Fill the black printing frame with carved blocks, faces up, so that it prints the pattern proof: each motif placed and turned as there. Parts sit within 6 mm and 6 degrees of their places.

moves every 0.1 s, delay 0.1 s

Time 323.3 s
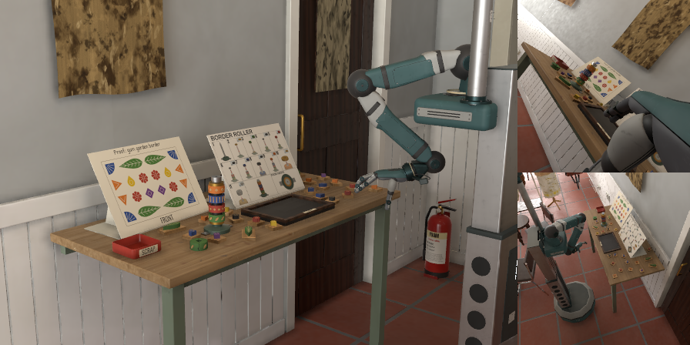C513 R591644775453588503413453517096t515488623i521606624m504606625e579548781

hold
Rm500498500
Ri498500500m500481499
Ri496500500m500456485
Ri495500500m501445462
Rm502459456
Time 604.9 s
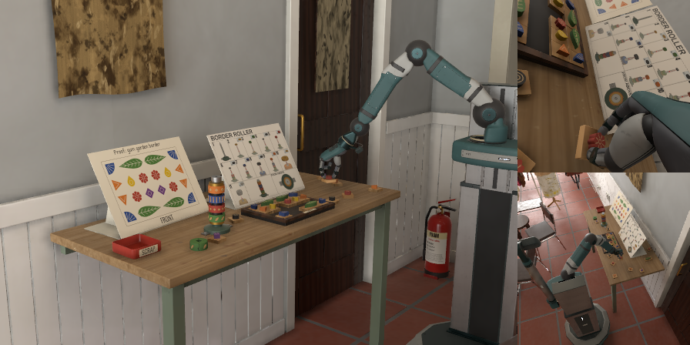C513 R561649878500597523400500500010t515529624i516565625m507544569e641528853

R456500458499492501500
R458500456499492501500
R460499454499492501500
R462500453499492501500
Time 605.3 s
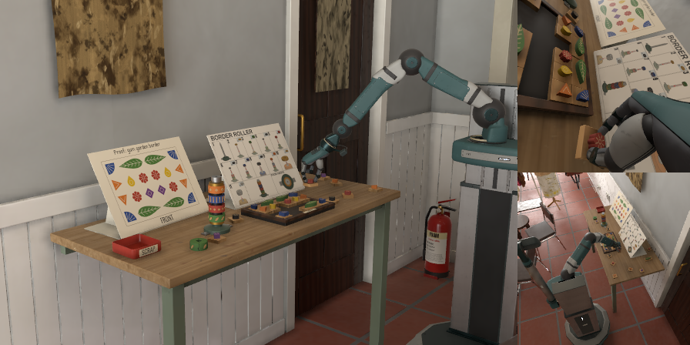C513 R542649860497598522401500488010t515529624i516565625m507544569e634537845

R464500452499492501500
R466500450499493501500
R468499449499493501500
R471499450499493501500
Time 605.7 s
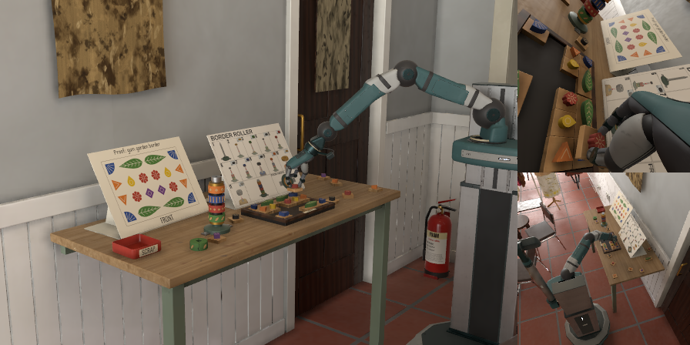C513 R526649839494598520403499477010t515529624i516565625m507544569e628547836

R474500453499494500500
R480500460500495500500
R487500470500496501500
R492500482
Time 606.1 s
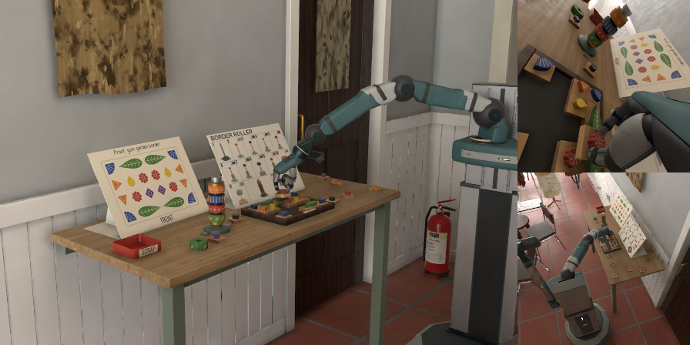C513 R515649821493598519405500468010t515529624i516565625m507544569e624558828

R497500492500499501500
hold
hold
hold
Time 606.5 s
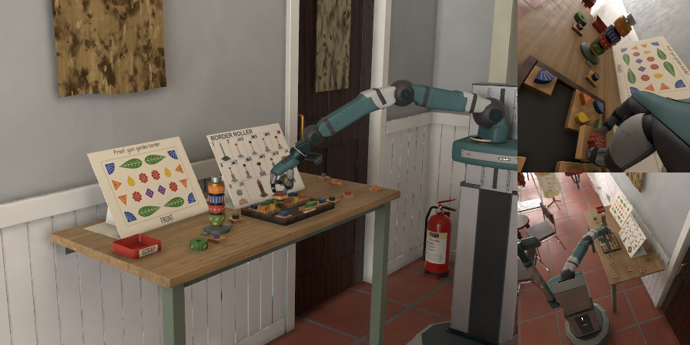C513 R514648818492598519406499467010t515529624i516565625m507544569e624560828

R502506498499501500500
R504512496498501501500
R503514497
R502512499
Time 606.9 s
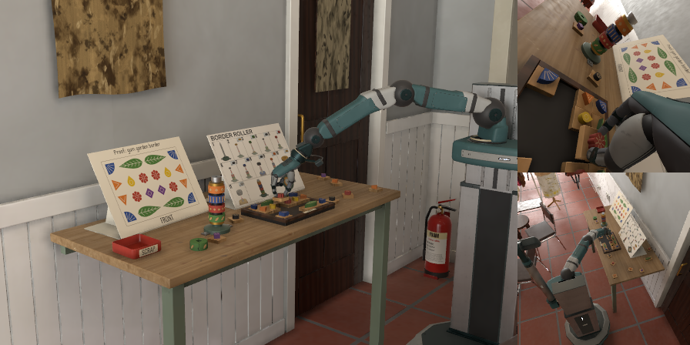C513 R515652817491598517405497468010t515529624i516565625m507544569e624561827

R500511500
R499509500
R498507500
R498505500t501503500m500500499
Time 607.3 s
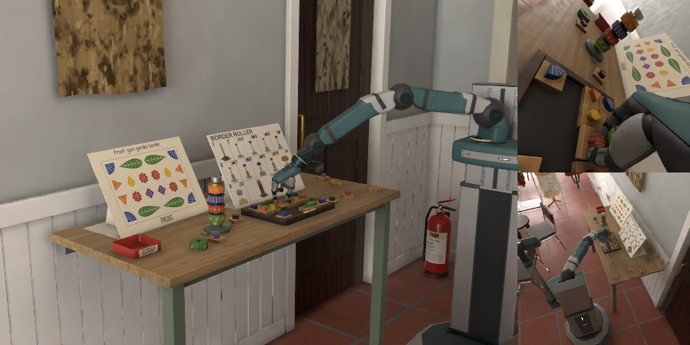C513 R515656817491598517405497468010t515529624i516565625m507544569e623563827

R498504500
R498503500
R499502500
hold
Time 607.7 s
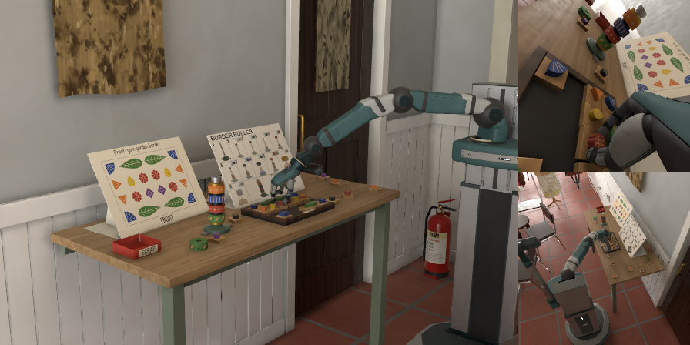C513 R514658817491598517405497468011t515528625i516565625m507544568e623566827

hold
Rt500502500i500499500
R500500500500500500500t500499500i500499500
Rt500498500i500502500
Rt500497500i500503500
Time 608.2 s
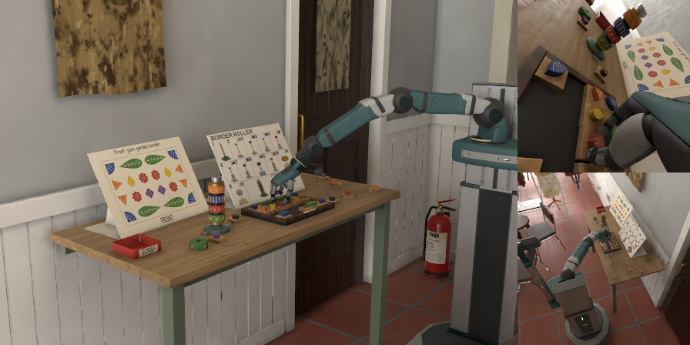C513 R514658817491598517405497468011t515528625i515565625m507544568e623566827

hold
Ri500501500
R500495500t500498500m500500501
R500486500t500499500m500500503
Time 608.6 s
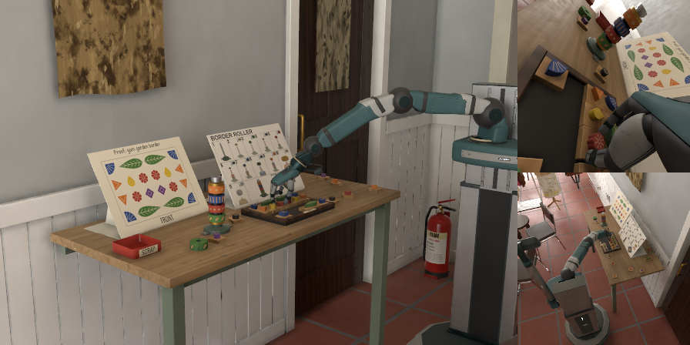C513 R514658817491598517405497468015t515525625i516568625m507544568e623566827

R510481493500499500500m499500505
R527483482500497500500i500501500m499500502
R541488474500495500500m500500502
R548494471500494499500m500500502
